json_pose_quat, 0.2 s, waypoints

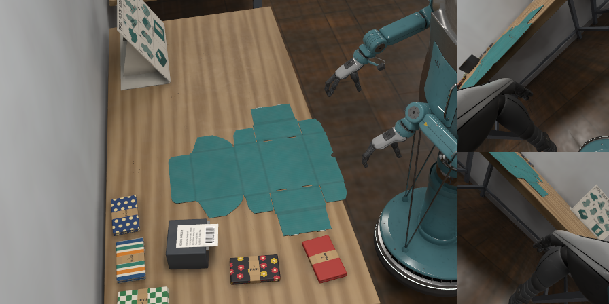R 306 -374 725, 0 0 -100, 100 0 0, 96, tips 15 -12 123, 21 106 124, 4 106 125. L 274 -24 700, -7 0 -100, -100 0 7, 96, tips 15 12 123, 21 -106 124, 4 -106 125. Base. Camera 892 1251 2119, -5 -71 -71, -99 14 -7
{"right": {"position": [0.306, -0.374, 0.725], "rotation": [0.000, -0.707, -0.708, 0.001], "gripper": 0.096, "thumb": [0.015, -0.012, 0.123], "index": [0.021, 0.106, 0.124], "middle": [0.004, 0.106, 0.125]}, "left": {"position": [0.274, -0.024, 0.700], "rotation": [0.023, 0.707, -0.707, -0.024], "gripper": 0.096, "thumb": [0.015, 0.012, 0.123], "index": [0.021, -0.106, 0.124], "middle": [0.004, -0.106, 0.125]}, "base": [0.000, 0.000, 0.000]}

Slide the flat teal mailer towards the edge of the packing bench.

{"right": {"position": [0.306, -0.374, 0.704], "rotation": [0.000, -0.707, -0.707, 0.000]}, "left": {"position": [0.271, -0.024, 0.675], "rotation": [0.030, 0.706, -0.707, -0.032]}}
